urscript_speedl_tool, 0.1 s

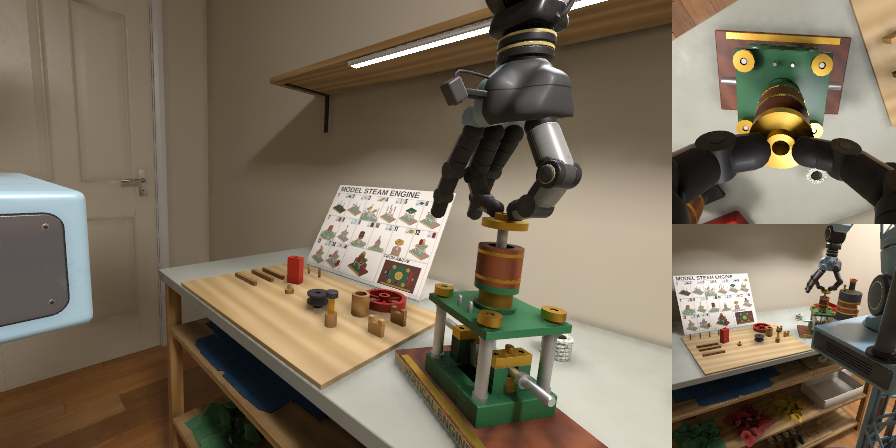R 210 39 403, 0 100 1, -24 -1 97, 14, tips 0 -22 158, 30 99 175, 0 16 160, -30 95 176. Camera 1096, 1 15 99, 100 -5 0

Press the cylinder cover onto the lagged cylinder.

speedl(in_tool([0.000, 0.000, 0.076, 0.00, 0.00, 0.00]), a=5)
rq_move(254)
set_thumb([0.000, 0.000, 0.000])
set_index([0.000, 0.000, 0.000])
set_middle([0.000, 0.000, 0.000])
set_ring([0.000, 0.000, 0.000])
